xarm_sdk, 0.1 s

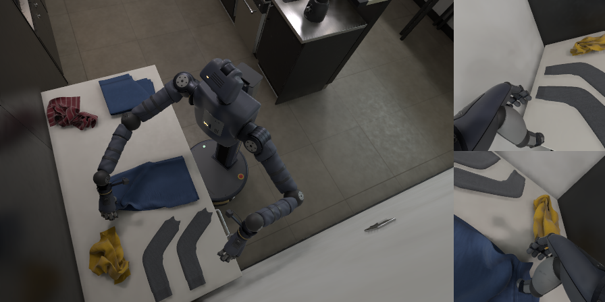R 704 -130 814, 0 0 -100, 67 75 0, 54, tips 15 13 125, 21 82 125, 4 83 125, -12 83 122, -28 85 109. L 499 414 1003, 6 -16 -98, -98 -18 -3, 69, tips 15 -5 125, 22 -88 125, 4 -89 125, -12 -90 122, -27 -88 110. Base. Camera 671 383 2252, -38 -19 -90, -64 76 11
right.set_servo_cartesian([704.4, -129.9, 814.1, -180.0, 0.1, 138.3])
right.set_gripper_position(480)
right.move_thumb(15.2, 13.2, 124.5)
right.move_index(21.0, 81.9, 125.2)
right.move_middle(4.3, 82.7, 125.4)
right.move_ring(-12.3, 83.1, 121.5)
right.move_little(-27.8, 85.2, 108.9)
left.set_servo_cartesian([498.9, 413.9, 1002.5, -178.5, -9.8, -80.0])
left.set_gripper_position(613)
left.move_thumb(15.0, -4.6, 124.7)
left.move_index(21.5, -88.5, 125.5)
left.move_middle(3.6, -89.3, 125.4)
left.move_ring(-12.5, -89.8, 121.9)
left.move_little(-26.7, -87.7, 109.6)
base.move(0.0, 0.0, 0.0)

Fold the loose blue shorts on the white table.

right.set_servo_cartesian([704.5, -130.6, 804.8, -180.0, 0.2, 138.3])
right.set_gripper_position(494)
right.move_thumb(15.2, 11.1, 124.5)
right.move_middle(4.3, 82.5, 125.4)
right.move_ring(-12.3, 82.5, 121.5)
right.move_little(-27.6, 84.2, 108.8)
left.set_gripper_position(614)
left.move_thumb(15.0, -5.2, 124.7)
left.move_index(21.5, -88.7, 125.5)
left.move_middle(3.7, -88.7, 125.4)
left.move_ring(-12.5, -90.0, 121.9)
left.move_little(-27.5, -91.3, 108.2)
